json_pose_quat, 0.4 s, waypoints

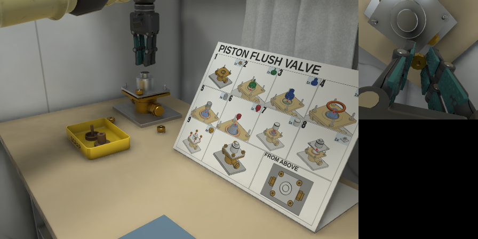R 887 282 168, -2 1 -100, -44 90 1, 21. Camera 333 -757 437, 51 77 -38, 83 -55 0
{"arm": {"position": [0.887, 0.282, 0.168], "rotation": [0.008, 0.225, -0.974, -0.006], "gripper": 0.021}}

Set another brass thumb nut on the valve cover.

{"arm": {"position": [0.902, 0.280, 0.133], "rotation": [0.000, 0.327, -0.945, -0.001], "gripper": 0.012}}
